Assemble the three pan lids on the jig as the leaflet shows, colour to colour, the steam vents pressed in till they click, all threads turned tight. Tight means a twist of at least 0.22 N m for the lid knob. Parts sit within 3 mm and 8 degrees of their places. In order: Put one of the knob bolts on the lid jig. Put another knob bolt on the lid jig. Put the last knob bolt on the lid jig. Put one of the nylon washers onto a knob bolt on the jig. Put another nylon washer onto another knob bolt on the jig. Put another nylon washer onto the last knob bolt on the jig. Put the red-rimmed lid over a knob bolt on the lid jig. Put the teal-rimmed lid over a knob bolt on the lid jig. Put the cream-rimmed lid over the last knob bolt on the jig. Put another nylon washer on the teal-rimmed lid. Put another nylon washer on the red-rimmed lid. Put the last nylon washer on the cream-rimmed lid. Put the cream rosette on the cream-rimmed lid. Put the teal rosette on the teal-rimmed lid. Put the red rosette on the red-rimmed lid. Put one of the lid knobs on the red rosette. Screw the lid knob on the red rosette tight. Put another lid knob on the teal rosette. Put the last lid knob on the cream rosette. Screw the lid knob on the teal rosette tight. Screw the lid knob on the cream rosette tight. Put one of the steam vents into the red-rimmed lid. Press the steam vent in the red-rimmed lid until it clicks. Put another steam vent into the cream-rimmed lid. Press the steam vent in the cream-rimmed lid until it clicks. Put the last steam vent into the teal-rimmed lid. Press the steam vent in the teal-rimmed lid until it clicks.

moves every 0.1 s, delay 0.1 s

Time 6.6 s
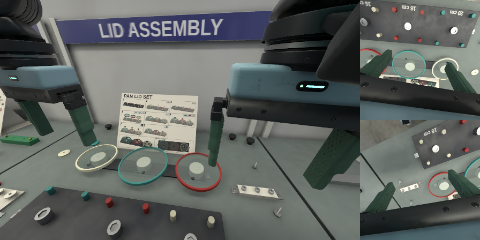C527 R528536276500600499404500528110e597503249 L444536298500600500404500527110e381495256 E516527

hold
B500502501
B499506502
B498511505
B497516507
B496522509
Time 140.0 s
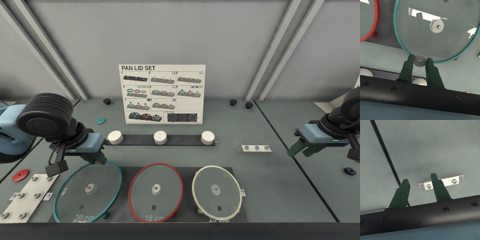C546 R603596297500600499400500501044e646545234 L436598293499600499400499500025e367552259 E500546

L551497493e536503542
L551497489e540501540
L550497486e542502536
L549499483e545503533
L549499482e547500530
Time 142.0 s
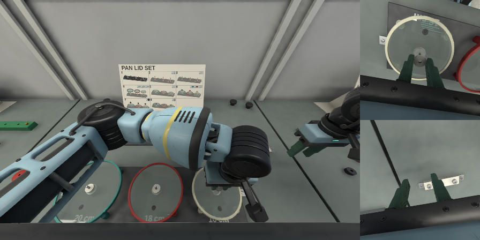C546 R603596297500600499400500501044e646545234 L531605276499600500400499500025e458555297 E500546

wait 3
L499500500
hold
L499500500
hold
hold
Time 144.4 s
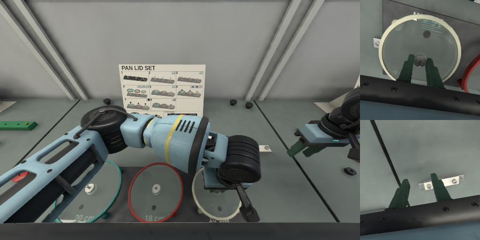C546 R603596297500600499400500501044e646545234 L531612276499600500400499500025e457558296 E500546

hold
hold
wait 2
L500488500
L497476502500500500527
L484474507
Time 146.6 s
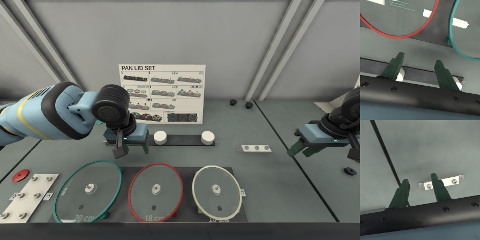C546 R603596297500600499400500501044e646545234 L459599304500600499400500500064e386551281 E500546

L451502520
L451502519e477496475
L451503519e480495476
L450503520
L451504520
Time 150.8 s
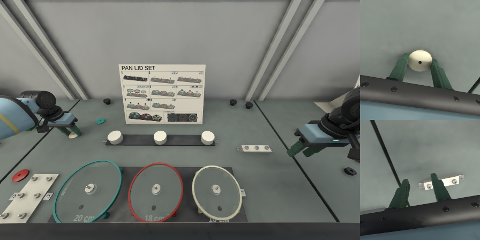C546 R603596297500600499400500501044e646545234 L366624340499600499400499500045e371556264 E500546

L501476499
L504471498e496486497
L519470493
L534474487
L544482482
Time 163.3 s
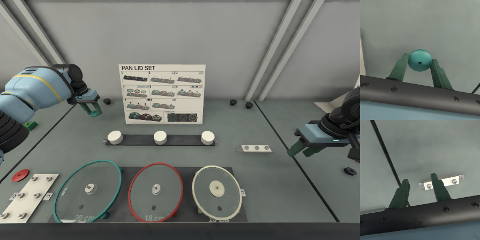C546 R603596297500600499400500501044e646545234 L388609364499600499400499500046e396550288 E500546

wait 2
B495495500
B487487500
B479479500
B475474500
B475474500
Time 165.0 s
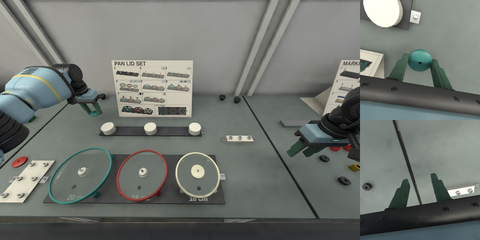C546 R603596297500600499400500501044e646545234 L388609364499600499400499500046e396550288 E500546

hold
hold
L504495489
L507490478
L508487468
L511487462
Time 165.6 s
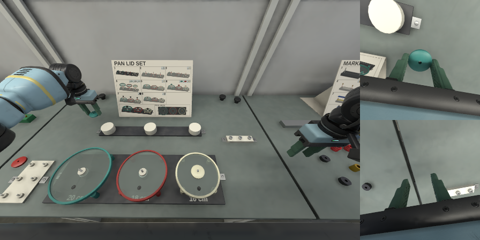C546 R603596297500600499400500501044e646545234 L390607359499600500400499500046e388550282 E500546

L514487457
L515487452e468494464
L516489448
L517492446
L517495446
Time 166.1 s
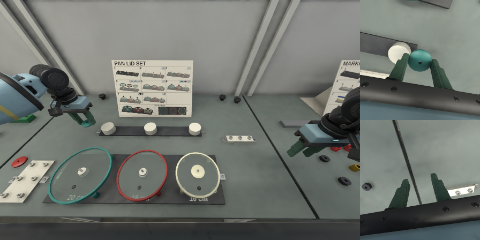C546 R603596297500600499400500501044e646545234 L397600336499600500400499500046e370548264 E500546

L517498445
L517501445
L517503446
L516505448
L515506452
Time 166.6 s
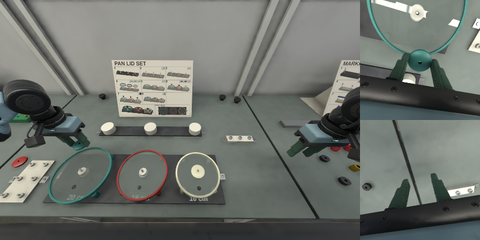C546 R603596297500600499400500501044e646545234 L407600307499600500400499500046e361548246 E500546

L512507461
L508510476
L504511489
L501507496
hold
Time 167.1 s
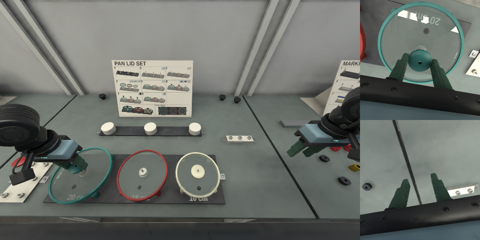C546 R603596297500600499400500501044e646545234 L412604290500600499400500500046e358547236 E500546

hold
L500502500
L499504500
L499506500
L500507500
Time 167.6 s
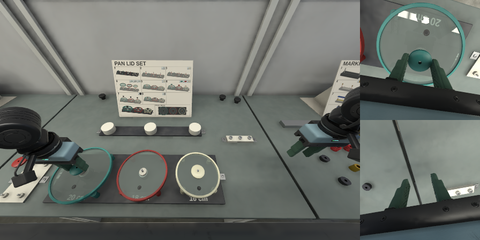C546 R603596297500600499400500501044e646545234 L412605290500600499400500500046e357548236 E500546

hold
hold
L500500500
hold
hold
L500503500
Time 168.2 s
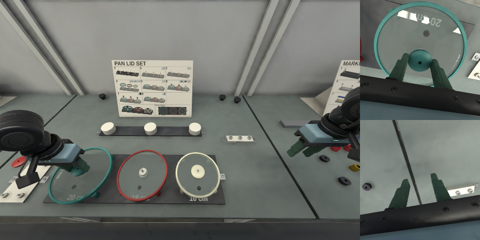C546 R603596297500600499400500501044e646545234 L412607290500600499400500500046e357548236 E500546

L500507500
L500508500
L501507500
L501505500
hold
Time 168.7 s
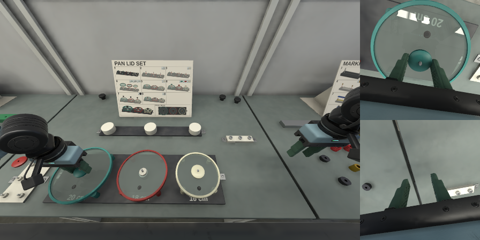C546 R603596297500600499400500501044e646545234 L412611290499600499400499500046e358549236 E500546

hold
hold
hold
L500500500500500500511
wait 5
L500487500
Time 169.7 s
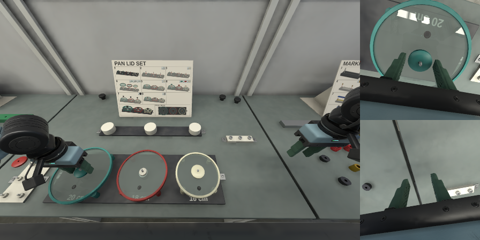C546 R603596297500600499400500501044e646545234 L412611290500600499400500500057e358549236 E500546

L496476501500500500507
L480476504
L463482506
L452488508
L449493509
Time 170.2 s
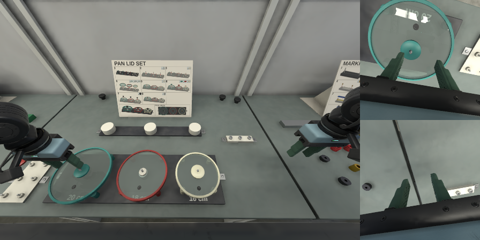C546 R603596297500600499400500501044e646545234 L404601291500600499400500500064e356546231 E500546

L448496509
L448497509
L447499509
L447502510
L447505510
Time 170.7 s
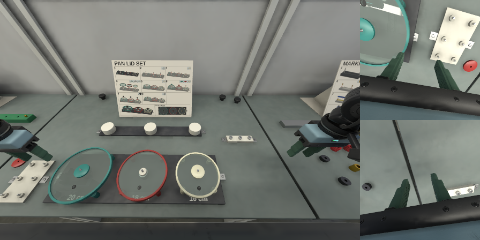C546 R603596297500600499400500501044e646545234 L375599296500600499400500500064e355544222 E500546

L448507509
L449509509
L450512509
L451515510
L453518510
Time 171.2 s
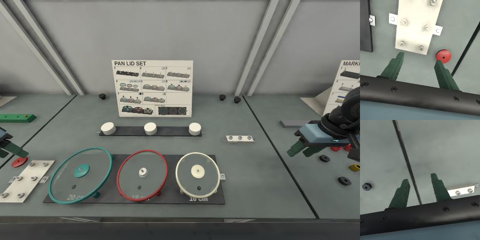C546 R603596297500600499400500501044e646545234 L347603300500600499400500500064e355545225 E500546

L464522507e502505517
L477525505e502503514
L489522503
L497518501
L500510500
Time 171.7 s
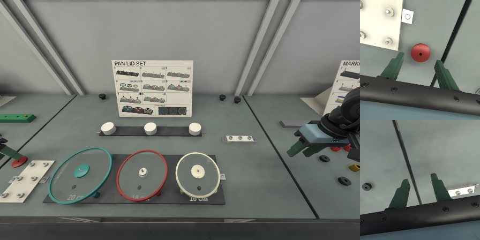C546 R603596297500600498400500501044e646545234 L330615303500600499400500500064e357547233 E500546

hold
hold
L500500500
hold
L500504500
L500512500
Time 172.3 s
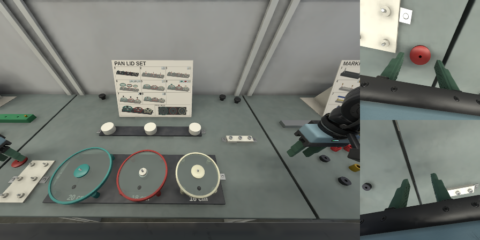C546 R603596297500600499400500501044e646545234 L330617303499600499400499500064e357548233 E500546

L500516500
L500514500
L499508500
hold
L500501500
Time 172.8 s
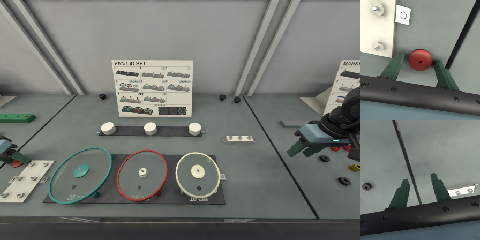C546 R603596297500600499400500501044e646545234 L330623303499600499400499500064e357549234 E500546

L500500500500500500460
L500500500500500500460
L500500500500500500460
L500500500500500500460
L500500500500500500490
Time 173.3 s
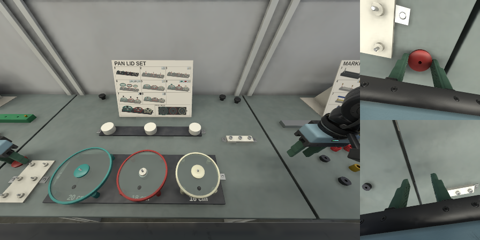C546 R603596297500600499400500501044e646545234 L330624303499600499400499500046e357549234 E500546

L500500500500500500490
L500500500500500500490
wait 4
L500492500
L500483500
L500476500
L504472500
L518470499
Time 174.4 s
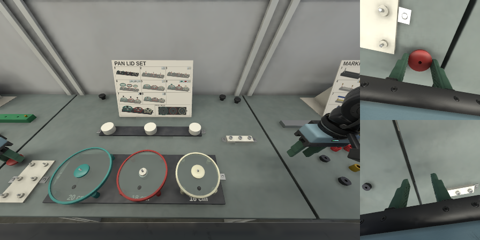C546 R603596297500600499400500501044e646545234 L330617303499600499400499500046e357548233 E500546

L533472496
L545478495
L551486494
L553490494
L554492494
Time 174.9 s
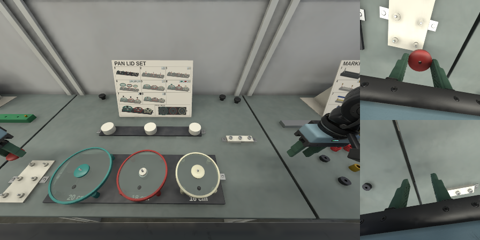C546 R603596297500600499400500501044e646545234 L348604302499600499400499500046e355545225 E500546

L554492494
L555493495
L555495495
L554496494
L554496494
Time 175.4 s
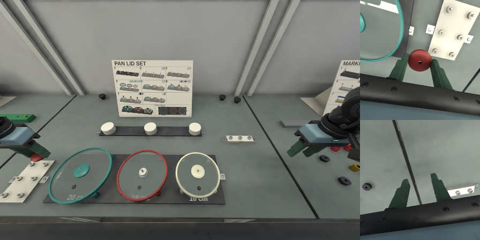C546 R603596297500600499400500501044e646545234 L378600299499600499400499500046e355544225 E500546

L554497494e503501521
L555498494e505500526
L554498495
L554500494
L554501494
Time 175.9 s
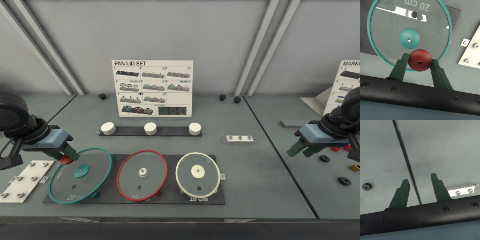C546 R603596297500600498400500501044e646545234 L407598296499600499400499500046e358545237 E500546

L554503495
L554503495
L554502496e526504546
L554503497e530503546
L554503496e534504545
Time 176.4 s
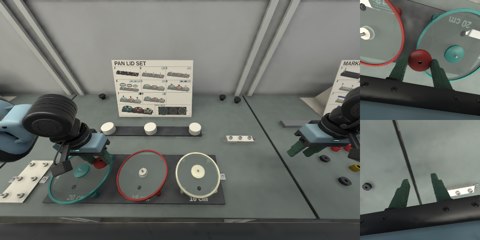C546 R603595297500600499400500501044e646545234 L437599293499600499400499500046e368549260 E500546

L552503493
L548503493
L542504494
L528508496
L513511498
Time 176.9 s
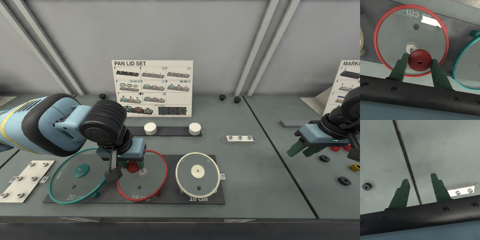C546 R603596297500600499400500501044e646545234 L464601290499600499400499500046e388552282 E500546

L504507499
hold
hold
hold
L499503500
L499505500
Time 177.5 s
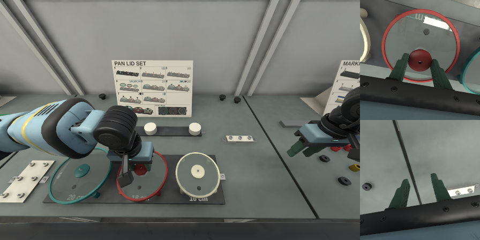C546 R603596297500600499400500501044e646545234 L468604290500600499400500500046e391554284 E500546

L500506500
L500506500
L500504500
hold
hold
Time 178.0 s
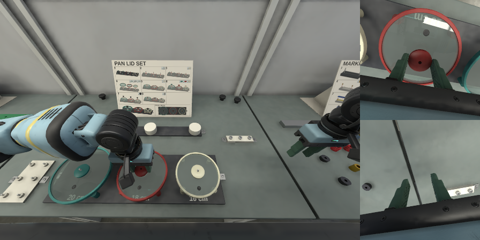C546 R603596297500600499400500501044e646545234 L467607290499600499400499500046e391555284 E500546

L500504500
L500508500
L500509500
L500507500
L500504500
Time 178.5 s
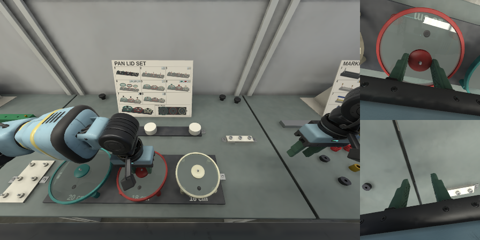C546 R603596297500600499400500501044e646545234 L467610290499600499400499500046e391557283 E500546

hold
hold
L500500500500500500511
hold
hold
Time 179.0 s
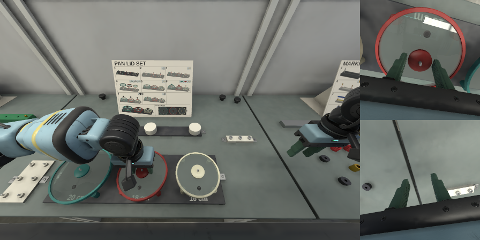C546 R603596297500600499400500501044e646545234 L467611290499600499400499500057e391558283 E500546

hold
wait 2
L500489500
L500479500e501486503
L500479500e501485503
L500484500
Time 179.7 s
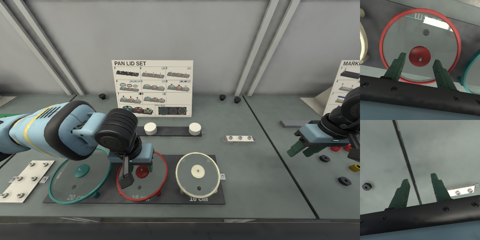C546 R603596297500600499400500501044e646545234 L467605290499600500400499500057e391555284 E500546

L500491500
L500497500
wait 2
B504500500
B514498500
B529496500
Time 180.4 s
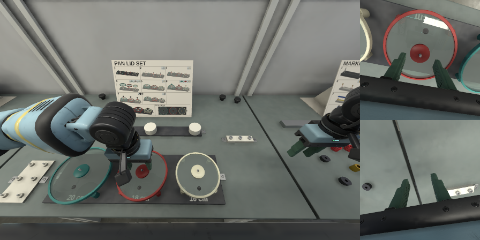C546 R603595297500600499400500501044e646545235 L467602290500600500400500500057e391552285 E500546

B542494500
B552493501
B557493501
B556493500
B551494500
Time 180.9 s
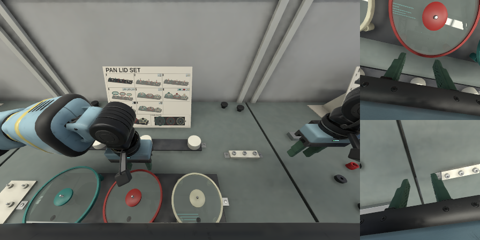C546 R603595297500600499400500501044e646545234 L467602290500600499400500500057e391552284 E500546

B543495500
B530496500
B515498500
hold
hold
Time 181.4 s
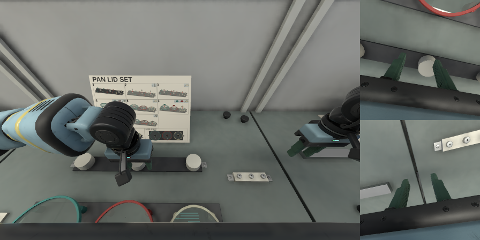C546 R603596296500600498400500501044e646544233 L467602289499600499400499500057e391552283 E500546

hold
hold
hold
hold
hold
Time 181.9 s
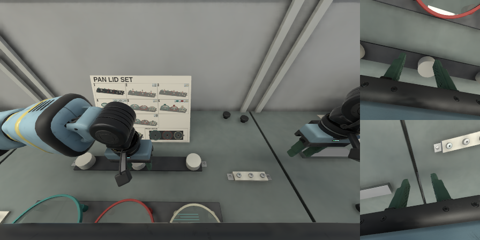C546 R603595297500600499400500501044e646545234 L467602290500600499400500500057e391552284 E500546

R498501511500503500514
R495503524500507500500
R493505537500511500500
R492506544500514500500
R490507548500515500500
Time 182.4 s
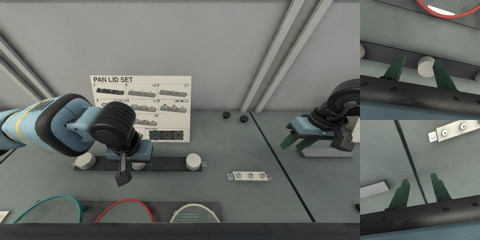C546 R601597306500600499401500510044e643546243 L467602290500600499400500500057e391552284 E500546

R490507549501515500500
R490507549501515500500e477502540
R490507549500515500500
R491507549501515499500
R491509548501514499500
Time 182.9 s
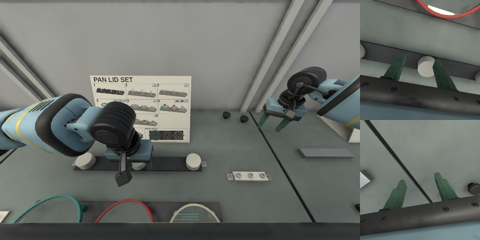C546 R596600333499600498407500537058e632548266 L467602290499600499400499500057e391552284 E500546

R491512548501514500500
R491514547501514500500
R492515541501513499500
R494515533501511499500
R497515520501507500500
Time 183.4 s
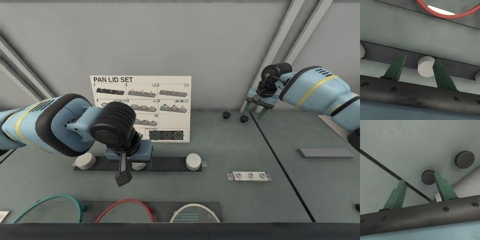C546 R591607358500600498420501560058e612551284 L467602290499600499400499500057e391552284 E500546

R499513509
R501508503
hold
hold
hold
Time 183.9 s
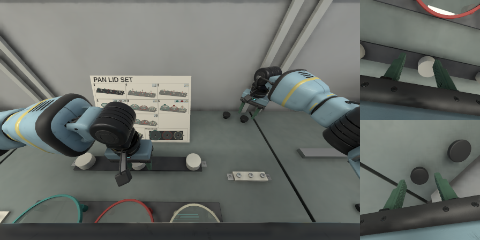C546 R590612363500600499424500565058e605553288 L467602290500600499400500500057e391552284 E500546

R501510500
R502520500
R502522500
R501518501
R500510500
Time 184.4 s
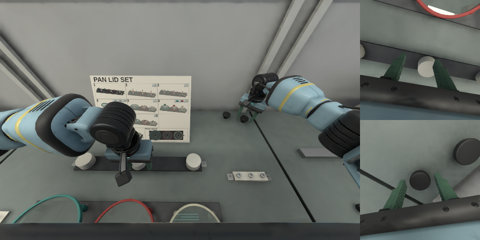C546 R591620363500600499424500565058e605556288 L467602290500600499400500500057e391552284 E500546

hold
hold
R500500500
R500500500500500500460
R500500500500500500460
R500500500500500500460
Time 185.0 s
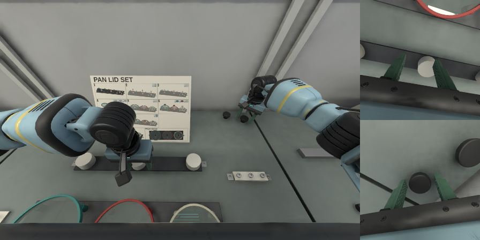C546 R591621363500600499424500565049e604557288 L467602290500600499400500500057e391552284 E500546

R500500500500500500490
R500500500500500500490
R500500500500500500490
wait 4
R500492500
R500484500
R500481500
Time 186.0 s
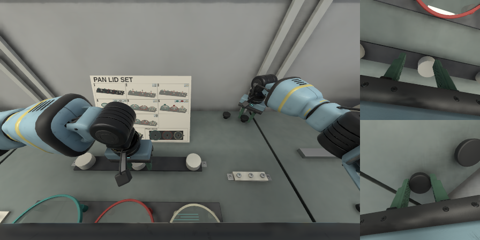C546 R591619363500600500424500565040e604557288 L467602290500600499400500500057e391552284 E500546

R499482500
R500480500
R500479500
R500483500
R500488500
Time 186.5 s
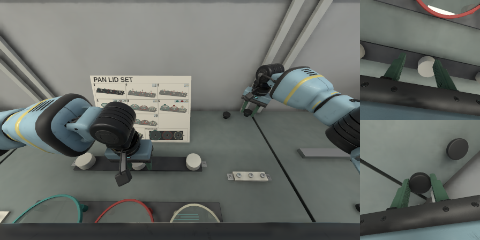C546 R591608363500600500424500565040e606552288 L467602290500600499400500500057e391552284 E500546

hold
R500498500
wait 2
B499501500
B493504500
B484511500
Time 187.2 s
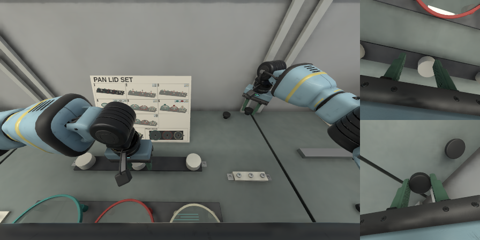C546 R591606363500600499424500565040e606551288 L467602290500600499400500500057e391552284 E500546

B473519500
B463525501
B456529501
B453532501
B453532500
